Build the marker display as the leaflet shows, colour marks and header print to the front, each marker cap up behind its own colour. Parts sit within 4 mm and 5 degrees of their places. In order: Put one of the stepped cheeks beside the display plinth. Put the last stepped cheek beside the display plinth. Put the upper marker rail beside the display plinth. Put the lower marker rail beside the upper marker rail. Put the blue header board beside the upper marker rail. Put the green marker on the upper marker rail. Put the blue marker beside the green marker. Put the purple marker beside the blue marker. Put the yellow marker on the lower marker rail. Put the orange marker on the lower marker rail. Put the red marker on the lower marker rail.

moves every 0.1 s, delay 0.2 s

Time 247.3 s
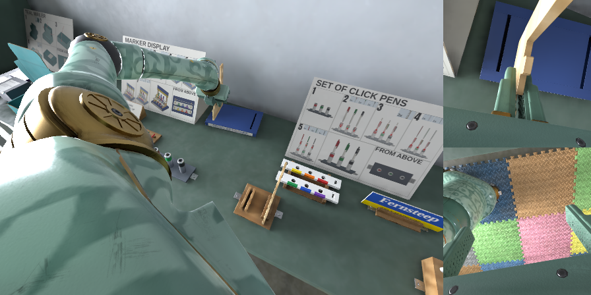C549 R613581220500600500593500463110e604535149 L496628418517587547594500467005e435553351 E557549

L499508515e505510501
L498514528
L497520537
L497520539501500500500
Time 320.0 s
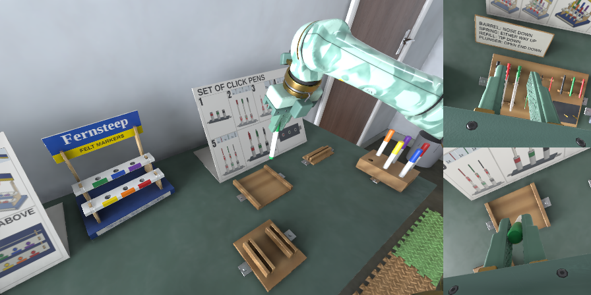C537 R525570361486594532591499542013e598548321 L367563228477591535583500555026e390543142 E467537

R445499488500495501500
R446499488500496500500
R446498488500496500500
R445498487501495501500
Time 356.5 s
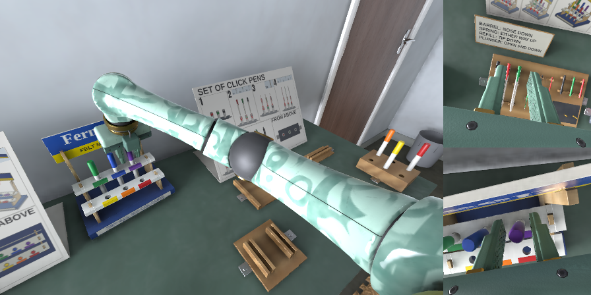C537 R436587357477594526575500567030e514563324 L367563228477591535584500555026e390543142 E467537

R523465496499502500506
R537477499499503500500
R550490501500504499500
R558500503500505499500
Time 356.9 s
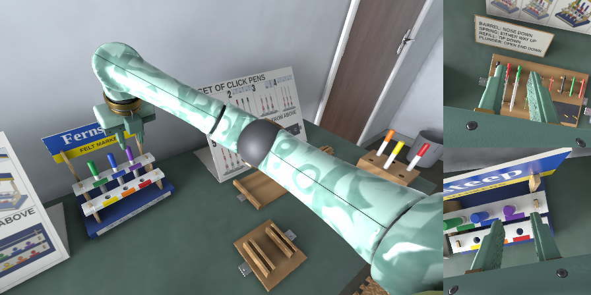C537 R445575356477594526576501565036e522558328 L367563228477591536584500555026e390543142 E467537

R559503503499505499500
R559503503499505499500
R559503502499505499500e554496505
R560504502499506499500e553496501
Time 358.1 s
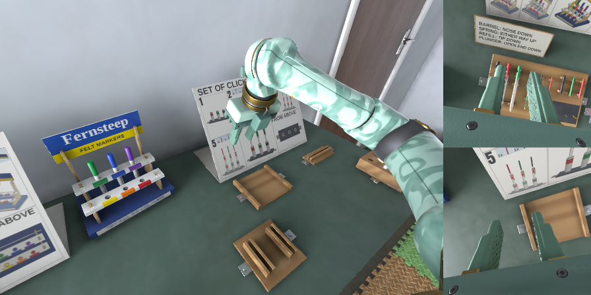C537 R517576359483594530588501547036e589558325 L367563228477591536584500555026e390543142 E467537

R559504502499505500500
R559503501499505499500
R559502502500505499500
R559502502501505500500
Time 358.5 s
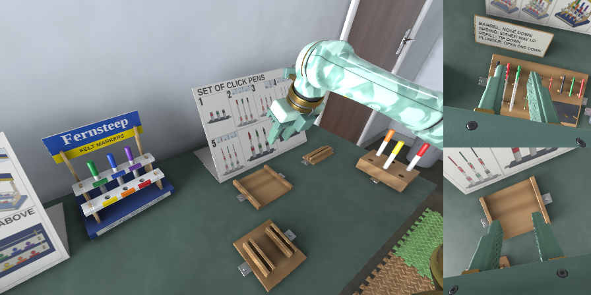C537 R541577361486594531591501541036e610547310 L367563228477591536584500555026e390543142 E467537

R559502502500505500500
R558502502500505500500
R558503502500505500500
R558503501500505500500e510487468
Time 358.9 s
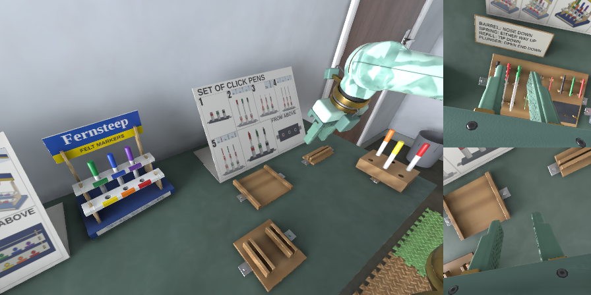C537 R568578362488594532594501533036e621530291 L367563228477591536584500555026e390543142 E467537

R558503501500505500500e508493472
R558503502500505500500e506495477
R558503502500505499500e504496482
R558503502500506499500e504499485
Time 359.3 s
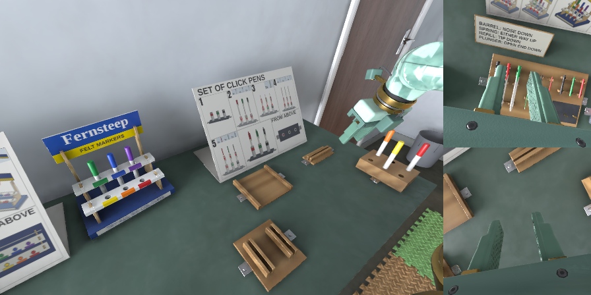C537 R590578363489594533596501527036e625526279 L367563228477591535584500555026e390543142 E467537

R558503501500506499500
R558503501500505499500
R556503501500505499500
R549503502500504500500
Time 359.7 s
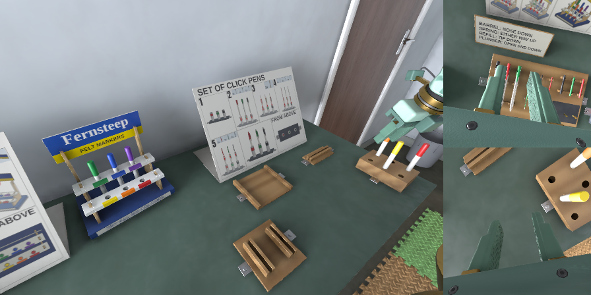C537 R614579364492594534598501520036e626527274 L367563228477591536584500555026e390543142 E467537

R538503501500503500500
R521502501500502499500
R507501500
hold
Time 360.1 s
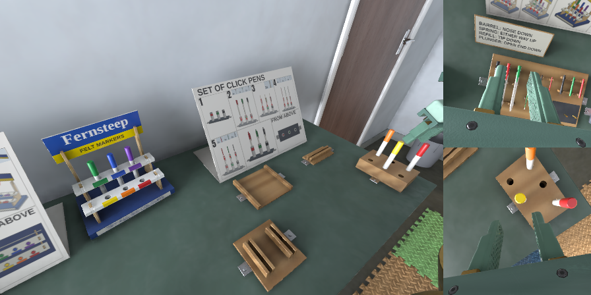C537 R630580365494594534599501516036e627529274 L367563228477591535584500555026e390543142 E467537

hold
R498511511500500500497
R497521520
R497529521
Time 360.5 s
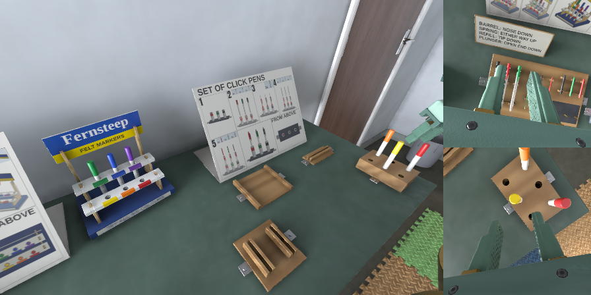C537 R629582368494594534599500516033e626529276 L367563228477591536584500555026e390543142 E467537

R498530515
R499527508
R499522503
R499515501
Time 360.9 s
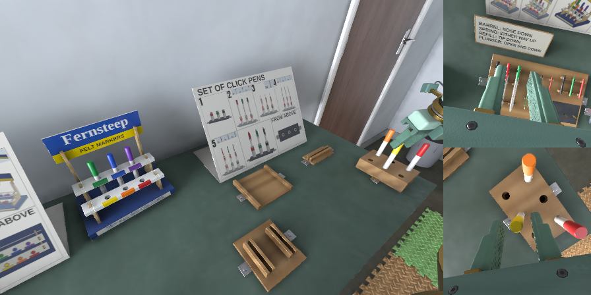C537 R629593373494594534599500516033e625534283 L367563228477591535584500555026e390543142 E467537

R499509501
R500504500
hold
hold
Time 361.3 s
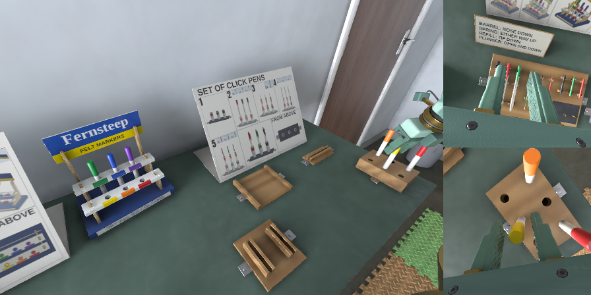C537 R628596373494594534599500516033e625534284 L367563228477591535584500555026e390543142 E467537

R500502500500500500467
hold
hold
hold
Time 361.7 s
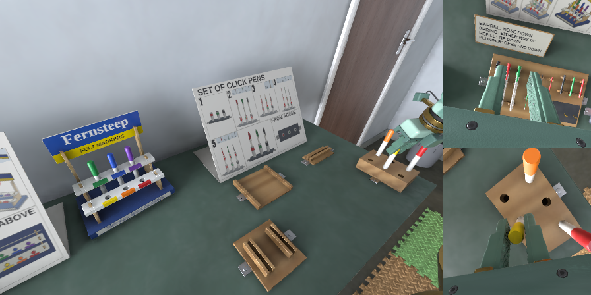C537 R628596373494594534599500516013e625534284 L367563228477591535584500555026e390543142 E467537

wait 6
R500489500e501500497
R500475500
R498464500
R491461500500499500500
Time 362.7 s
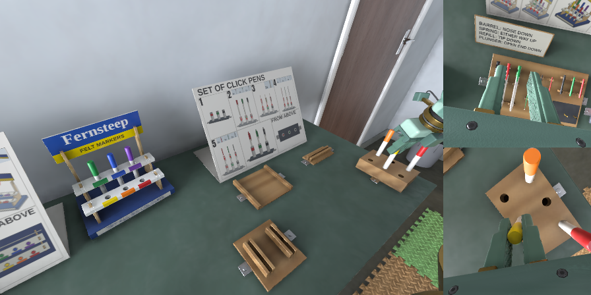C537 R628591373494594534599500516013e625534283 L367563228477591535584500555026e390543142 E467537

R474466500499497500500
R458473499499495500500
R448483497500495500500
R444491494500494501500e498496502
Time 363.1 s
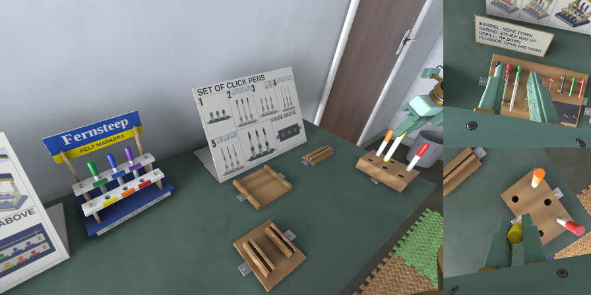C537 R618577373494594533598500519013e624531283 L367563228477591535583500555026e390543142 E467537

R442497493500494501500e498499504
R441500492500494501500e497500508
R442501491500495501500e496500511
R442502490500495501500e495503515
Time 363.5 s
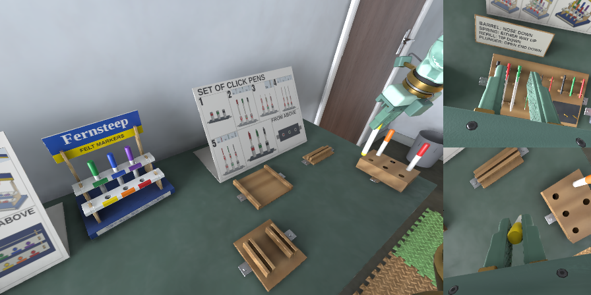C537 R598573371491594533597500526013e624529284 L367563228477591535583500555026e390543142 E467537

R441502490500494501500
R441501489499494501500
R443500488499495500500
R443500488500495500500
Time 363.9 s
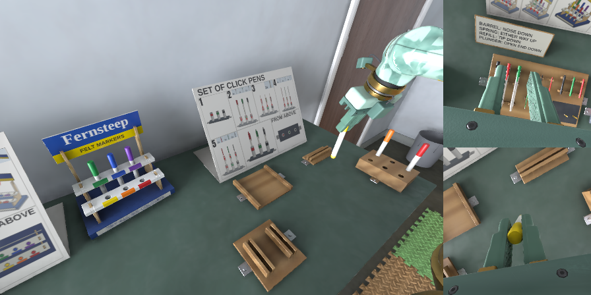C537 R574573367489594532594500533013e621532292 L367563228477591535583500555026e390543142 E467537

R443500488500495501500
R443499488500496501500
R444499488500496500500e459545548
R444499488500495500500
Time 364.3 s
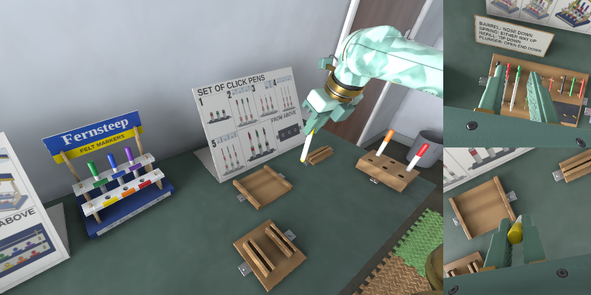C537 R547572361486594531592500540013e612544307 L367563228477591535583500555026e390543142 E467537

R443497487500495500500
R444497486500496500500
R444496487500496500500
R444497487500495501500
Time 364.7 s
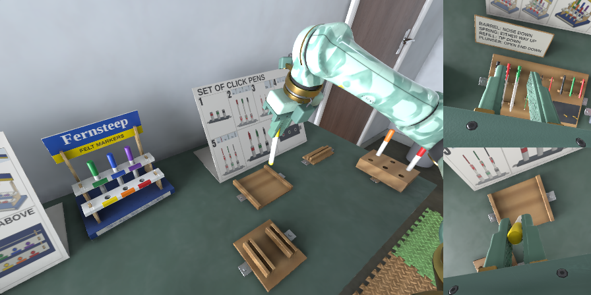C537 R523570356485594530589500546013e593555323 L367563228477591535583500555026e390543142 E467537

R444496486500495501500e449493522
R444496486500496501500
R444496486500496500500
R444496487500496500500
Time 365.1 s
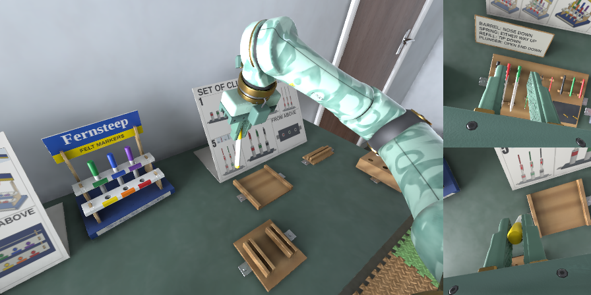C537 R499568350483594529586500551013e572554333 L367563228477591535583500555026e390543142 E467537

R444496487500496501500
R444496486500495501500
R445495486500495501500
R445495486500496501500
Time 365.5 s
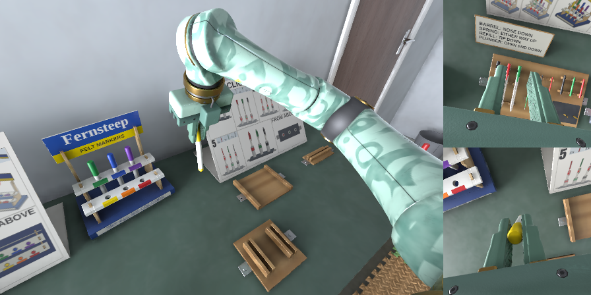C537 R476566344482594527582500557013e550550336 L367563228477591535583500555026e390543142 E467537

R444495486501496501500e446490490
R444495486501496501500e445493486
R444496487500496501500e445493481
R444497488500496501500e446493476
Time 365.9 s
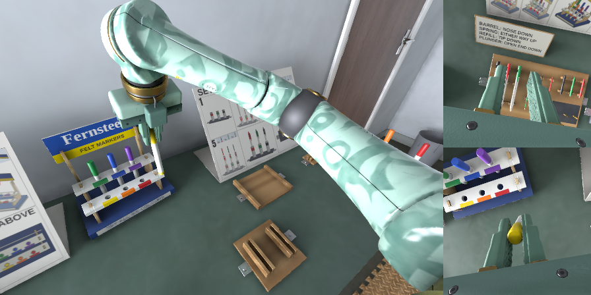C537 R455563339480594527579499561013e527547332 L367563228477591535583500555026e390543142 E467537

R445501491500496502500
R450507495500496502500
R468517501
R487522504501499501500
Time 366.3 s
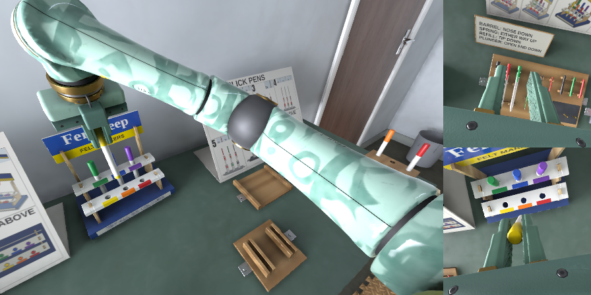C537 R429563334479595525575500566013e506547320 L367563228477591535583500555026e390543142 E467537

R498517504
R501508503
hold
hold
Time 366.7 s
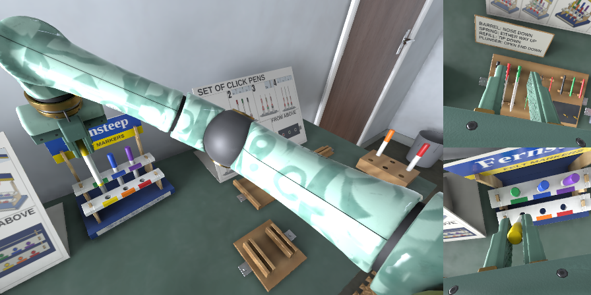C537 R426568335478594525575500566013e503551318 L367563228477591535584500555026e390543142 E467537

hold
hold
R501501500
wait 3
R501505499
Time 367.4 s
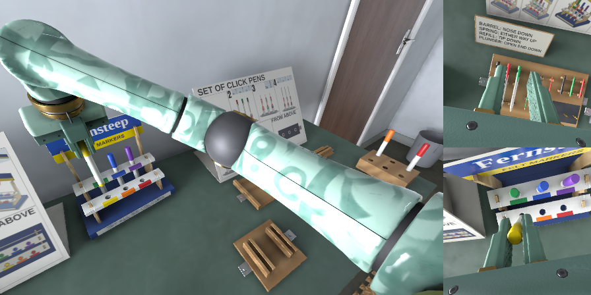C537 R426569335477594525575500566013e504551319 L367563228477591535584500555026e390543142 E467537

R502509498500501501500
R501512499
R501512500
R500508500
hold
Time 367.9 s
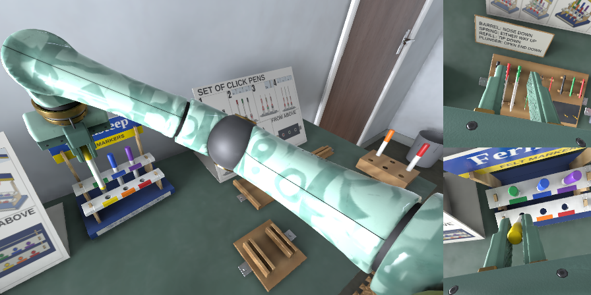C537 R426572335477594525575501566013e505554319 L367563228477591535584500555026e390543142 E467537

hold
hold
hold
R501515500
R501529500
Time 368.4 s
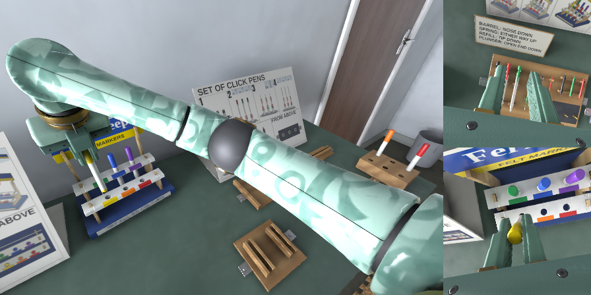C537 R426573335477594525575501566013e505554319 L367563228477591535584500555026e390543142 E467537

R501538500
R500536500
R501529500
R501519499
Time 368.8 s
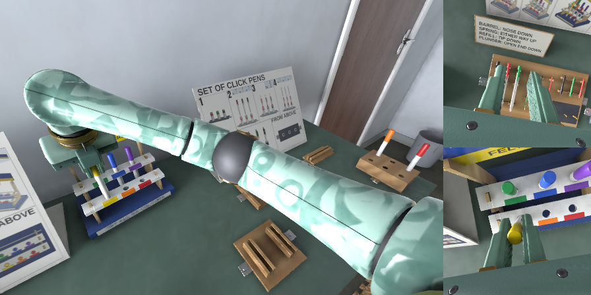C537 R426588335477594525575501566013e507563319 L367563228477591535584500555026e390543142 E467537

R500509499
R500503500
hold
hold
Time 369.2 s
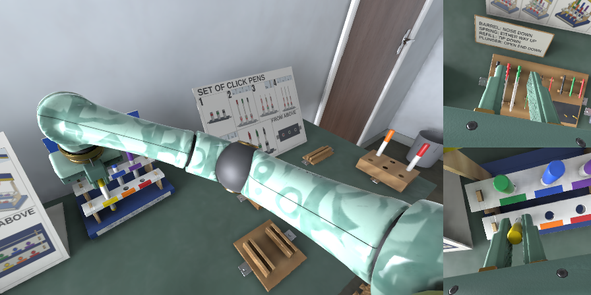C537 R426591335477594525575501566013e508566319 L367563228477591535584500555026e390543142 E467537

R500501500500500500517
hold
hold
hold
hold
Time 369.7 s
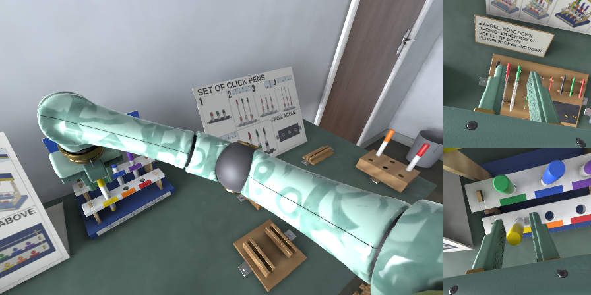C537 R426591335477594525575501566030e508566319 L367563228477591535584500555026e390543142 E467537

hold
hold
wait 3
R503486496
R507471494
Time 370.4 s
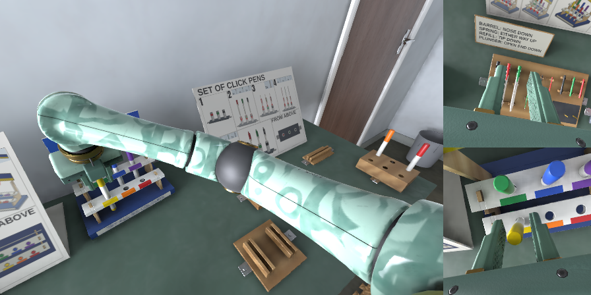C537 R426591335477594525575501566030e508566319 L367563228477591535584500555026e390543142 E467537

R514463496500501500500
R523465499500502500506
R537476506500505500500e526481519
R550489511500507499500e539488523
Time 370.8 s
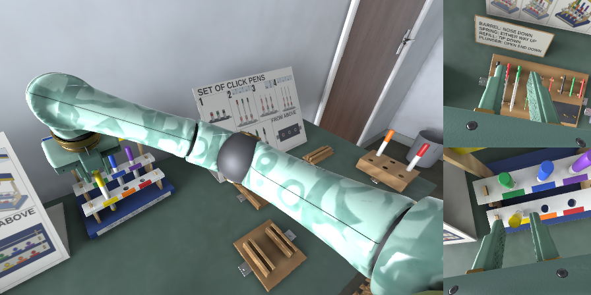C537 R432577333477594526576501565032e511558323 L367563228477591535584500555026e390543142 E467537

R557498514499508499500e548490523
R558501514499508499500e552489521
R558502514499509499500e553489517
R559504514499509499500e554489513
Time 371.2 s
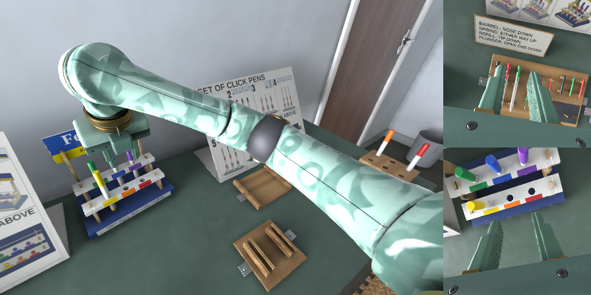C537 R453574338479594528583501556036e530557331 L367563228477591536584500555026e390543142 E467537

R559504514500508499500e554490508
R559504514500508499500e554491504
R559503514499509499500e553491500
R559504514499509499500e553491496
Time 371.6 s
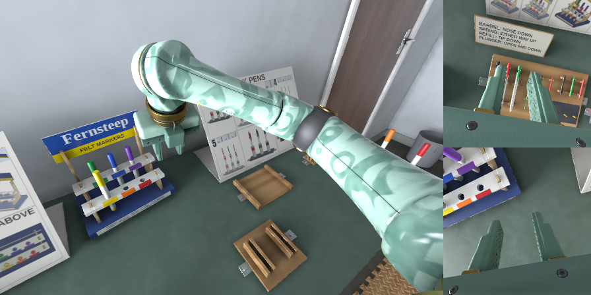C537 R474575343482594531588501548036e552556335 L367563228477591536584500555026e390543142 E467537

R559504514499508499500e553492491
R559504514499508499500e551493488
R559503514500509499500e551493484
R558504513500509499500e550492481
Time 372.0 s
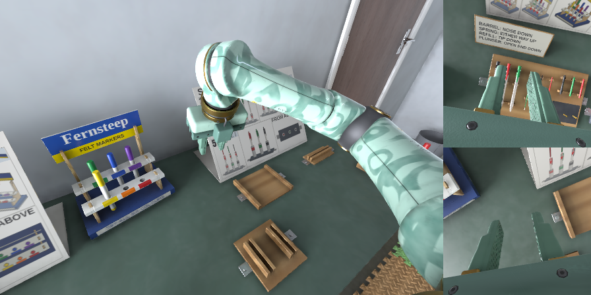C537 R498576349486594532593501537036e575556332 L367563228477591536584500555026e390543142 E467537

R559503514500508499500e549490477
R559504513499508499500e546489474
R559504514499509500500
R558503514500509500500
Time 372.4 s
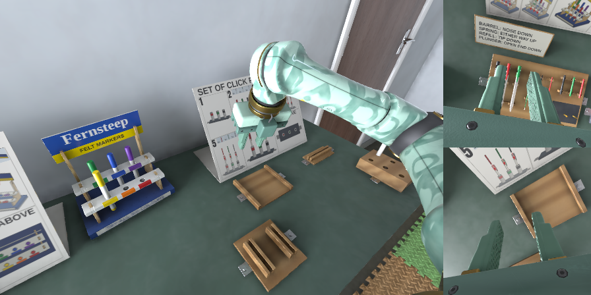C537 R525576356491594533597501524036e596553322 L367563228477591536584500555026e390543142 E467537

R558503513500508499500
R558503513500508499500
R559503513500508500500
R559503513500508500500
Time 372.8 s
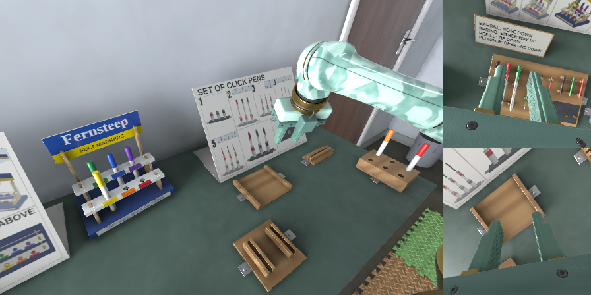C537 R546577361495594533599501514036e612545307 L367563228477591536584500555026e390543142 E467537

R558503513500508500500
R557503512500509500500
R558503512501509499500e510489478
R558503512501508499500e508495482
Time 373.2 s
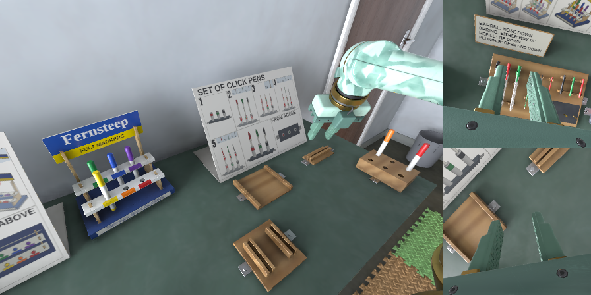C537 R570578367498594533600501502036e620535294 L367563228477591536584500555026e390543142 E467537

R558503513500508500500
R558503513500508500500
R557503512500508499500
R556503512500508499500
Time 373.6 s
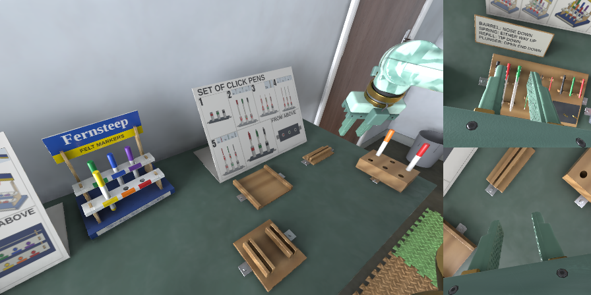C537 R594579373502594534600501490036e623533288 L367563228477591535584500555026e390543142 E467537

R557503512500509499500
R556504512500509500500
R548504511500507500500e497508509
R536503508500505499500
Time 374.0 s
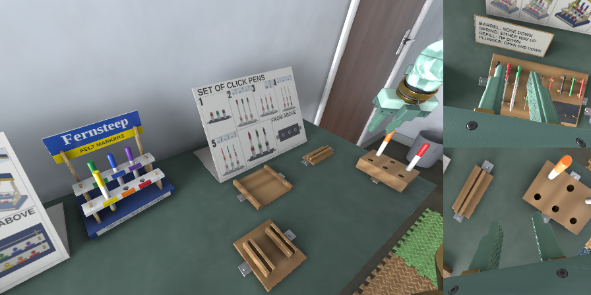C537 R618580378507594533598501478036e623534288 L367563228477591535584500555026e390543142 E467537

R520502505501503499500
hold
R500501500
hold
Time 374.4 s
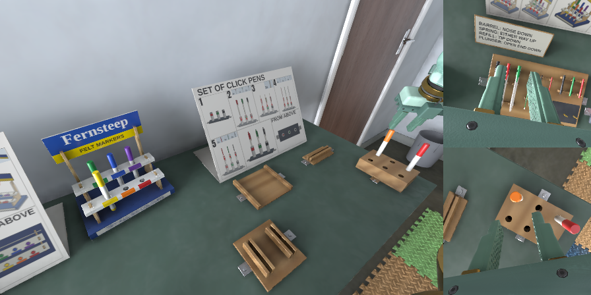C537 R631580381509594533596501472036e622536291 L367563228477591535584500555026e390543142 E467537

hold
hold
R503510510500500500497
R506520519
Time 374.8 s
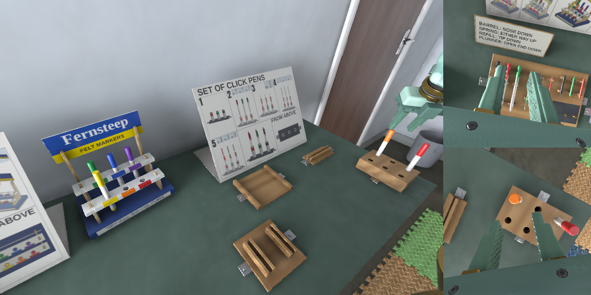C537 R631580381509594533596500472036e622536291 L367563228477591535584500555026e390543142 E467537

R505528520
R504530514
R503527507
R501522504
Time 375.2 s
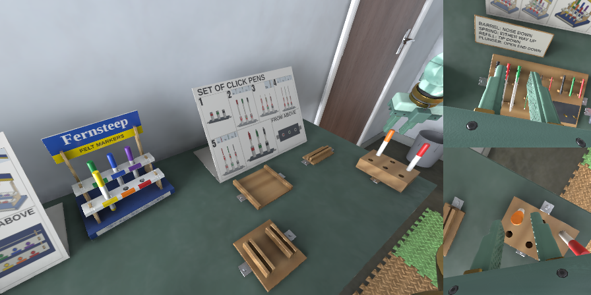C537 R633591389509594532596501472033e618540298 L367563228477591535584500555026e390543142 E467537

R501515502
R500509501
R500505499
hold
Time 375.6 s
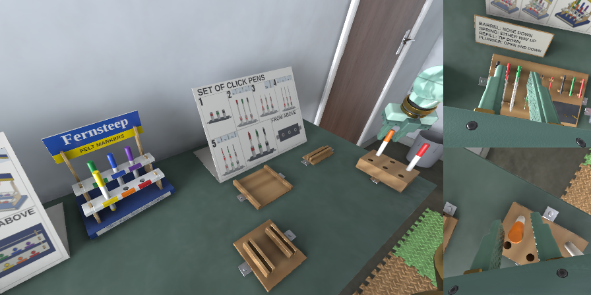C537 R633596390509594533596501472033e618542300 L367563228477591535584500555026e390543142 E467537

hold
R500501500500500500467
hold
hold
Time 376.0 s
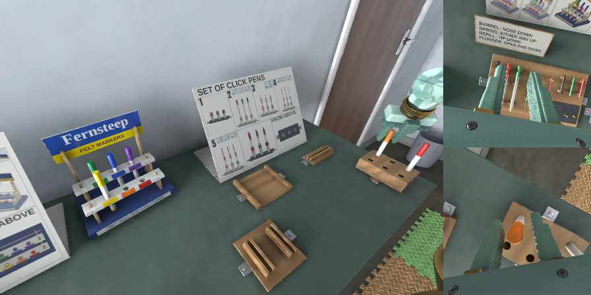C537 R633596390509594533596500472013e618542300 L367563228477591535584500555026e390543142 E467537

hold
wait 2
R500488499
R499474499
R497465497
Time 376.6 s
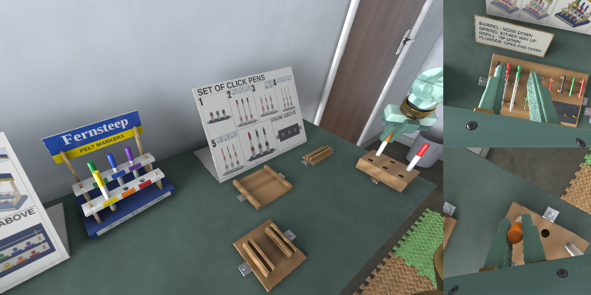C537 R633593389509594533596500472013e618542300 L367563228477591535584500555026e390543142 E467537

R491464496500499500500
R476468490500496500500
R461474484500494500500
R451481480500493501500e508494485
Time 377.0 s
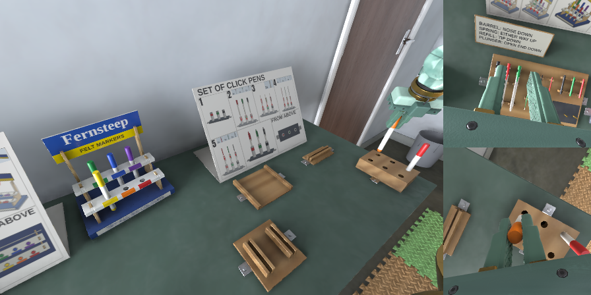C537 R628580388509594533597500475013e619539297 L367563228477591535583500555026e390543142 E467537

R447487480499492501500e505496489
R446492481499491501500
R445496480499491501500
R445497480499492501500
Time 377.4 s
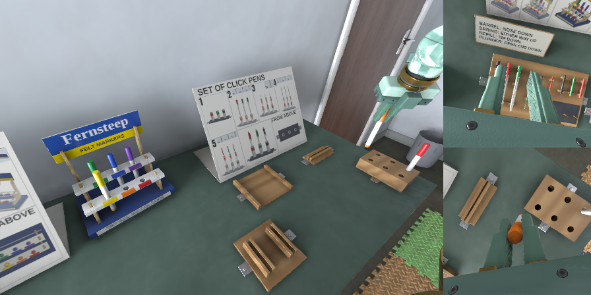C537 R608572380505594534599500485013e622536291 L367563228477591535583500555026e390543142 E467537

R445498480499492501500
R444499481499491501500e496505510
R444499482499491501500
R444498483500491501500
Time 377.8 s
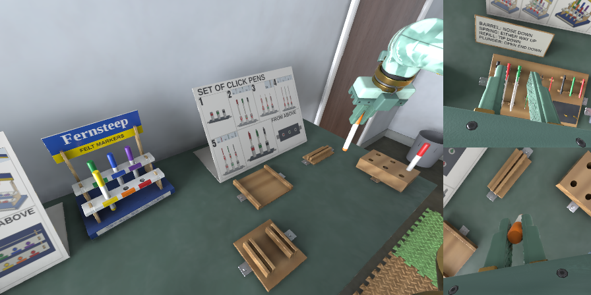C537 R585570371501594534600500497013e622535292 L367563228477591535583500555026e390543142 E467537

R444499483500492500500
R443499483499492500500
R444499484499491501500
R445499484499491501500
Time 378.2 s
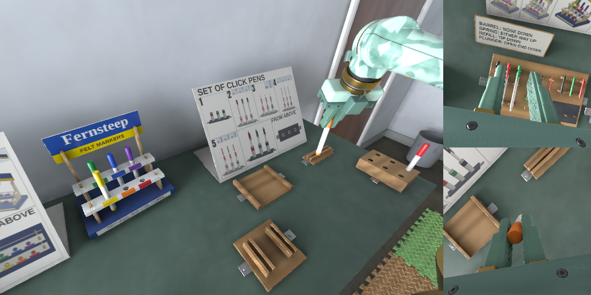C537 R561569364497594534600500509013e617540301 L367563228477591535583500555026e390543142 E467537

R445498485500492501500
R444498486500492500500
R444499486500492500500
R444498486500492500500
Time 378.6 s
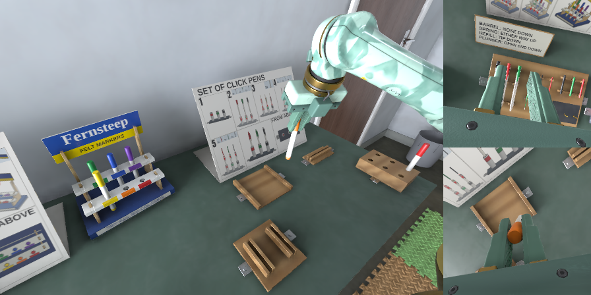C537 R535567357492594533597500522013e603550317 L367563228477591535583500555026e390543142 E467537

R444498486500491500500e456492528
R444498487500491500500e456487524
R444498488500492501500e457483520
R444497489500492501500
